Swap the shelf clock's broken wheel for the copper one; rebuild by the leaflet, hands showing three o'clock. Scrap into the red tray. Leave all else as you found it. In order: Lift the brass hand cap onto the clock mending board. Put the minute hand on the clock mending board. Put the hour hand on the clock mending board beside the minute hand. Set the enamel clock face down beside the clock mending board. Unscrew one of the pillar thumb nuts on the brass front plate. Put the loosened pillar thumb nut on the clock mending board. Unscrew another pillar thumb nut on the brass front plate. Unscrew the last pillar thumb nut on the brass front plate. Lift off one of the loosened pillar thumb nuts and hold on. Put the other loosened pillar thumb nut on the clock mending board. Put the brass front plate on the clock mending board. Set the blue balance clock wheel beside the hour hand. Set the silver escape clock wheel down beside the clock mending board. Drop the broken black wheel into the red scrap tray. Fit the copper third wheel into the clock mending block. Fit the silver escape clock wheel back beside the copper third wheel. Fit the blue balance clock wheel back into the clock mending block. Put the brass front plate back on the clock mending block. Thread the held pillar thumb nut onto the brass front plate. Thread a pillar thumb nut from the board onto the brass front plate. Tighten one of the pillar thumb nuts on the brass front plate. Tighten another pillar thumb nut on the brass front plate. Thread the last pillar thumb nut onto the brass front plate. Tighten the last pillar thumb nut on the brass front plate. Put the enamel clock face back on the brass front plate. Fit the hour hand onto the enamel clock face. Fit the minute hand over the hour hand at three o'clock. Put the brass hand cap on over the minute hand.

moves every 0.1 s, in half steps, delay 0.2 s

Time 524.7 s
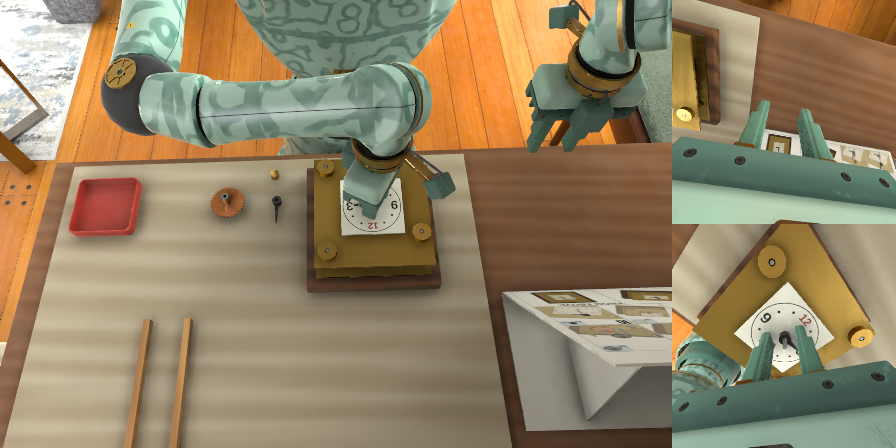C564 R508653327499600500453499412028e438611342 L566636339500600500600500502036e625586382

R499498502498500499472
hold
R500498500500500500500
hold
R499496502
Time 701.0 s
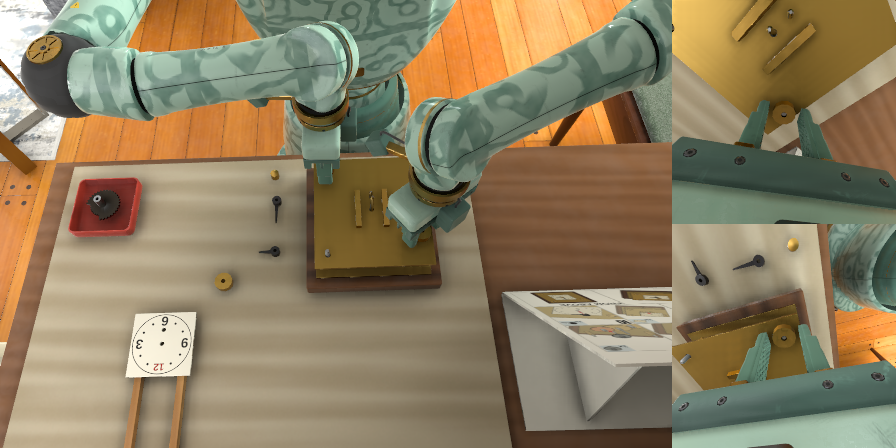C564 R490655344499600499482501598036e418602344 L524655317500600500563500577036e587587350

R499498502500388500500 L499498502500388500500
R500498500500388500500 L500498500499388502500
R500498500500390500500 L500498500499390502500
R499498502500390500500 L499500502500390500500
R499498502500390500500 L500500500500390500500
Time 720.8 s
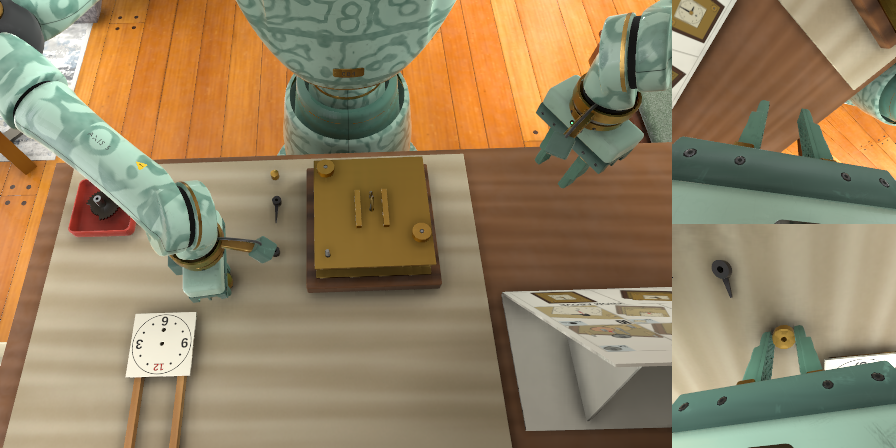C564 R450672305500600499513499401026e400596352 L571647336499600499448500585036e627588384

R506412502
R516410503502486501500
R531418504501462503500
R548438505500434500500
R564466507500410500500
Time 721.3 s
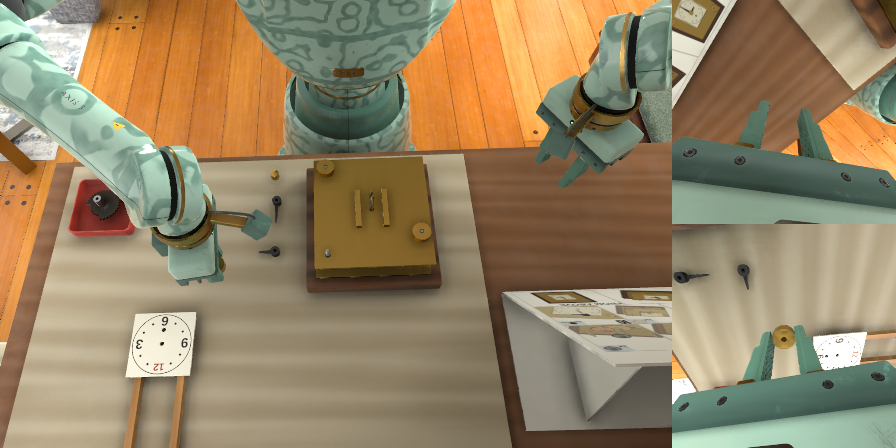C564 R452653305500600499517499402026e400586353 L571647336499600499448500585036e627588384

R572488509502400501500
R579496509502394501500
R580498510501392498500
R578498511501394498500
R572502509500396500500
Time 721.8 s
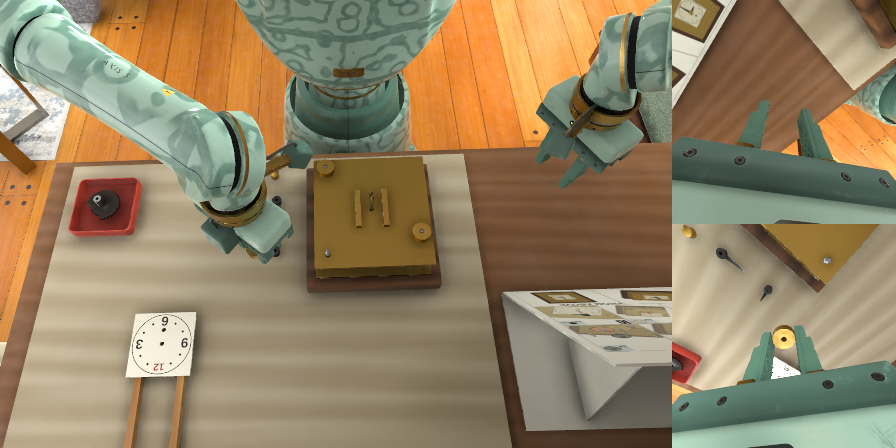C564 R470645307499600499585500447026e413579349 L571647336499600499448500585036e627588384

R566504508500396500500
R549514508501422498500
R530528506501464498500
R516528503
R506514500
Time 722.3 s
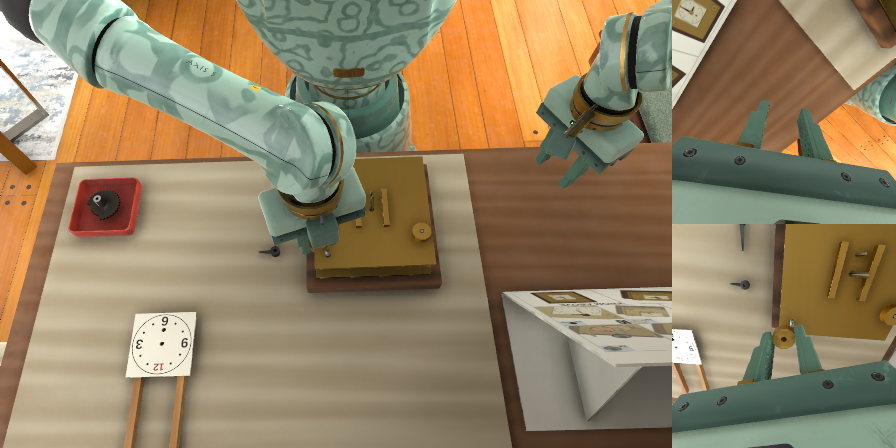C564 R489647309500600499592501539026e429581345 L571647336499600499448500585036e627588384

hold
hold
hold
R499500502
R499502502
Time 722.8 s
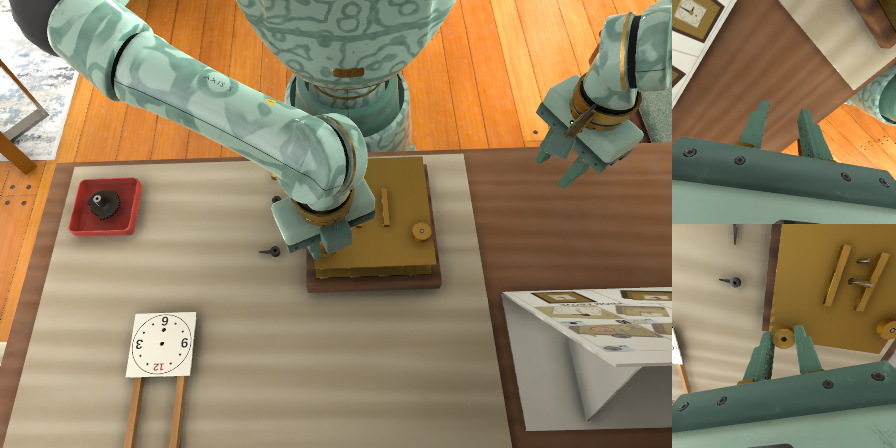C564 R491650309500600499591500540026e430582344 L571647336499600499448500585036e627588384

R499506502
R500508500
R500508500
R499510502
R501510503
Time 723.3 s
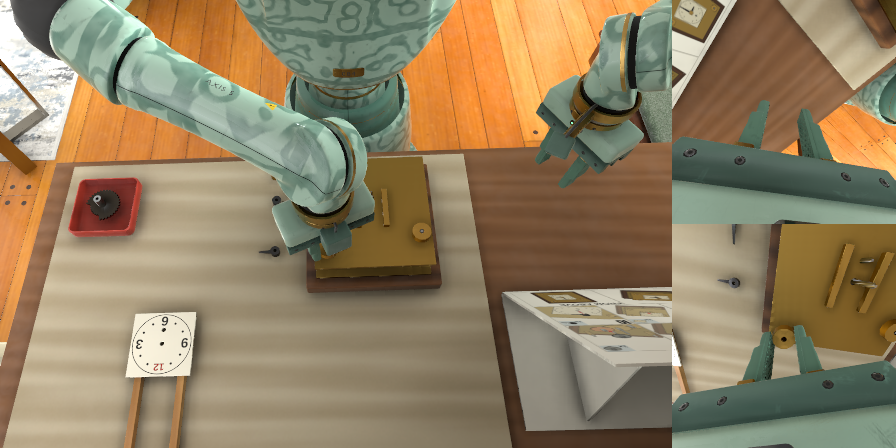C564 R491652309500600499592500540026e430583344 L571647336499600499448500585036e627588384

R499510502
R501506503
hold
hold
R501504503500550500500
R501504503500598500500
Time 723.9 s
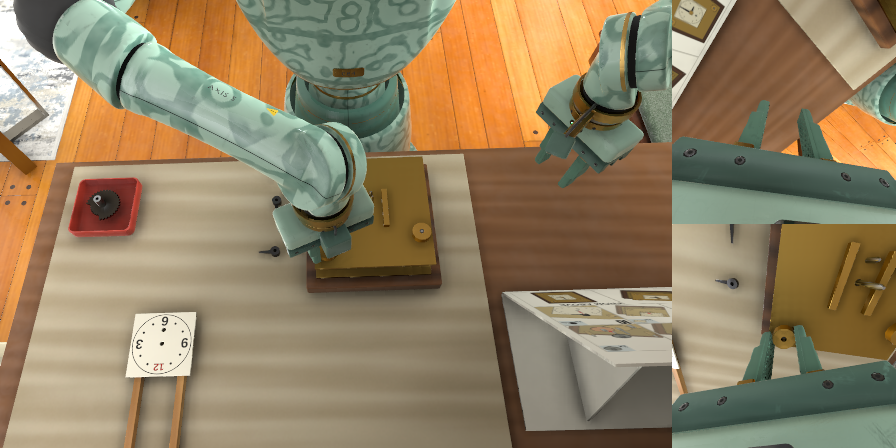C564 R491654309500600499592501540026e430584344 L571647336499600499448500585036e627588384

R501504503500614500500
R501504503500616500500
R501504503498616499500
R501504503498618499500
R501504503500618500500
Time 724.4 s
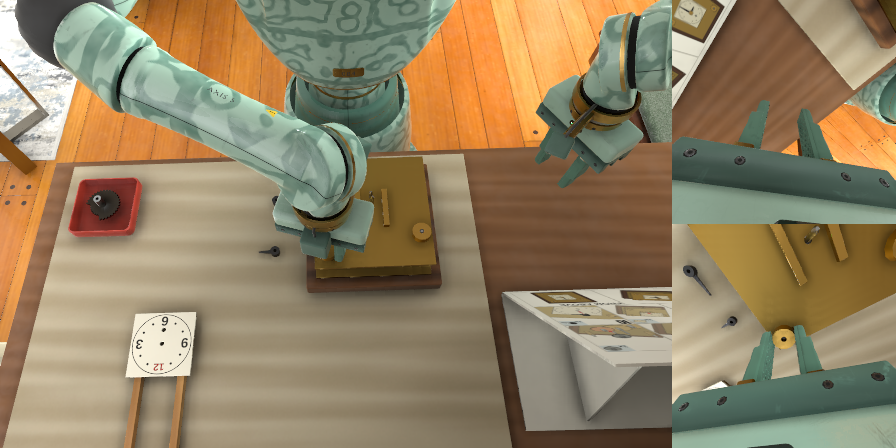C564 R491654309500600499592500461026e429585344 L571647336499600499448500585036e627588384

R501504503500616500500
R502504501498616499500
R502504501498618499500
R502504501498618499500
R502504501498616499500
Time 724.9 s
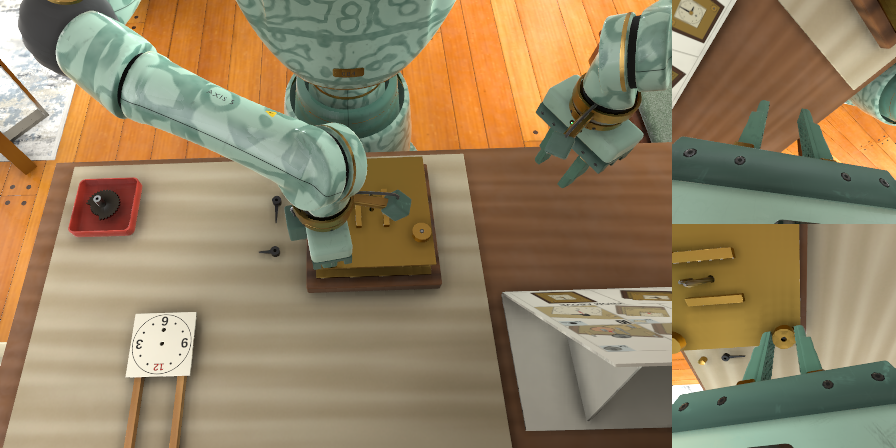C564 R490654309499600499495499400026e428588343 L571647336499600499448500585036e627588384

R502504501498616499500
R502504501498616499500
R502504501498618499500
R502504501497616501500
R502504501499616502500
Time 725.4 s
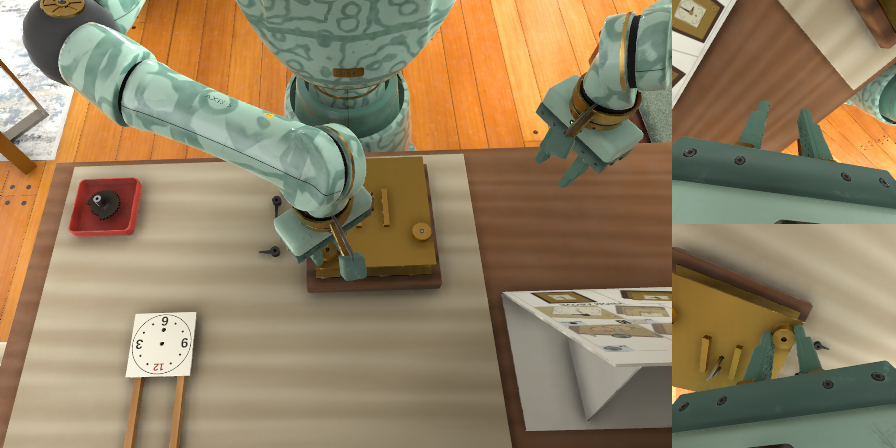C564 R491654309500600499413499450026e428591343 L571647336499600499448500585036e627588384

R502504501500616500500
R502504501498616499500
R502504501500616500500
R502504501500616500500
R502504501498618499500
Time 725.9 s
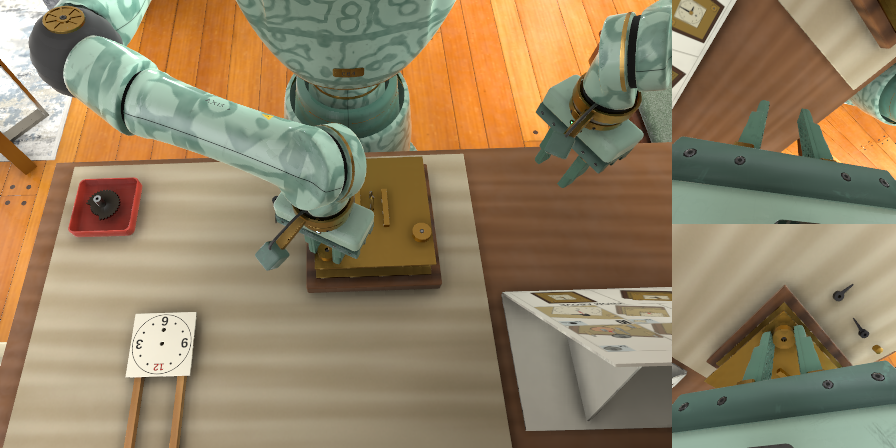C564 R491654309499600499424500565026e427596342 L571647336499600499448500585036e627588384

R502504501498618499500
R502502501498618499500
R502502501499618497500
R502502501499608497500
R502502501498566499500
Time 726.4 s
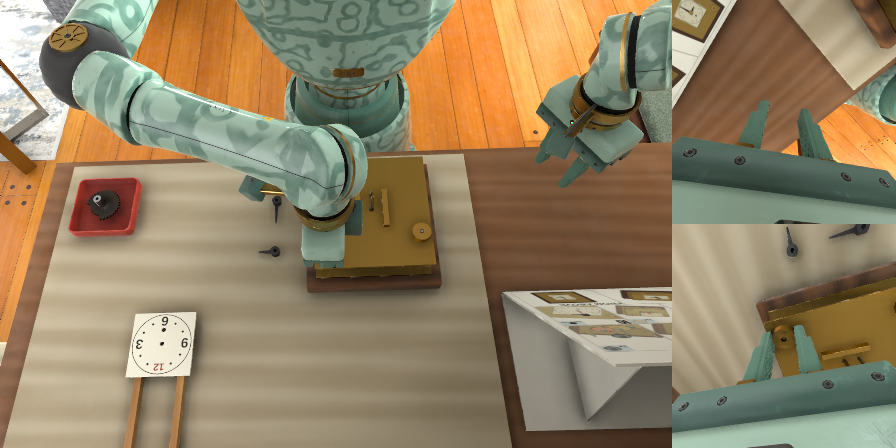C564 R491654309499600499525501597026e427602342 L571647336499600499448500585036e627588384

R502502501500524500500
hold
hold
R500498500
hold
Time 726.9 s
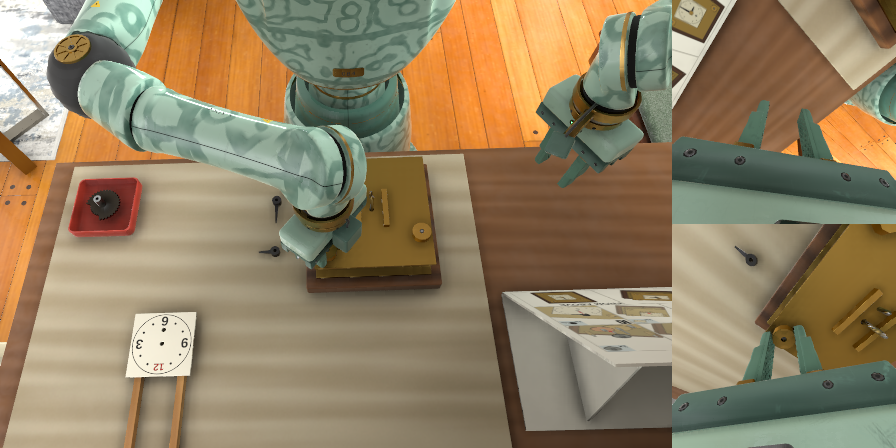C564 R491654309499600499561501579026e427603342 L571647336499600499448500585036e627588384

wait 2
R502500501500450500510
R502502501500400500500
R499502502500384500500
R499498502500386500500
R499498502500386500500
R500498500502384501500
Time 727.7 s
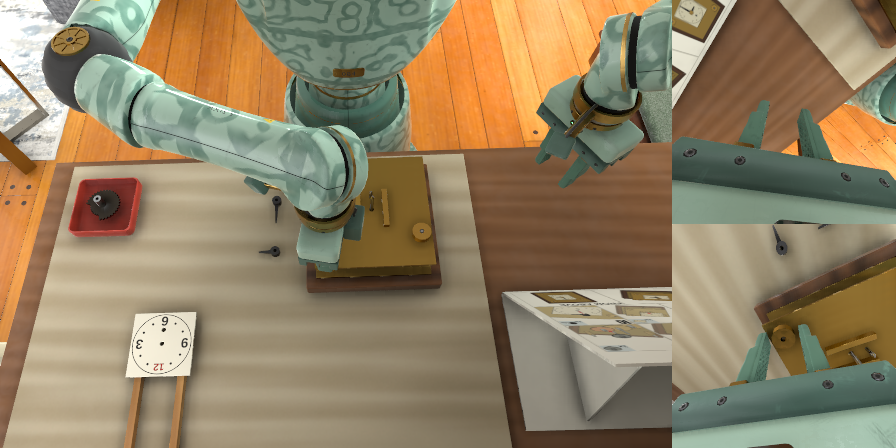C564 R491655309499600499506501600036e427600342 L571647336499600499448500585036e627588384

R499500502502384501500
R499498502500384500500
R499498502501386498500
R500498500502386501500
R500498500500384500500
